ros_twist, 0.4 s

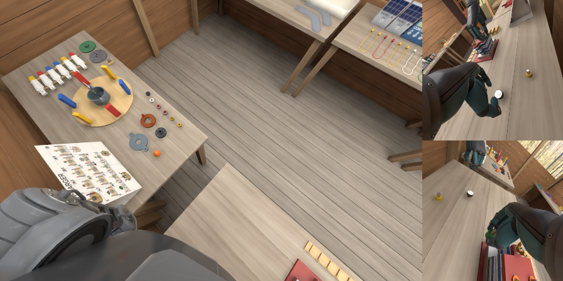R -120 -467 159, 0 1 -100, 54 84 1, 15, tips 15 31 124, 24 62 125, 6 60 125, -10 42 56. L -165 -141 147, 0 1 -100, -33 94 1, 18, tips 17 -24 107, 17 -70 108, 6 -43 74, -10 -40 66. Base. Camera 208 24 927, 30 15 -94, 44 -90 0

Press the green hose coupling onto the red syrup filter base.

right_twist: {linear: {x: 0.206, y: -0.158, z: 0.071}, angular: {x: -0.01, y: 0.00, z: 0.29}}
right_gripper: {position: 0.001}
right_thumb: {thumb_x: 0.000, thumb_y: 0.000, thumb_z: 0.000}
right_index: {index_x: 0.000, index_y: 0.000, index_z: 0.000}
right_middle: {middle_x: 0.000, middle_y: 0.000, middle_z: 0.000}
right_ring: {ring_x: 0.000, ring_y: 0.000, ring_z: 0.000}
left_twist: {linear: {x: 0.000, y: 0.000, z: 0.000}, angular: {x: 0.00, y: 0.00, z: 0.00}}
left_gripper: {position: 0.018}
left_thumb: {thumb_x: 0.000, thumb_y: 0.000, thumb_z: 0.000}
left_index: {index_x: 0.000, index_y: 0.000, index_z: 0.000}
left_middle: {middle_x: 0.000, middle_y: 0.000, middle_z: 0.000}
left_ring: {ring_x: 0.000, ring_y: 0.000, ring_z: 0.000}
cmd_vel: {linear: {x: 0.000, y: 0.000}, angular: {z: 0.000}}
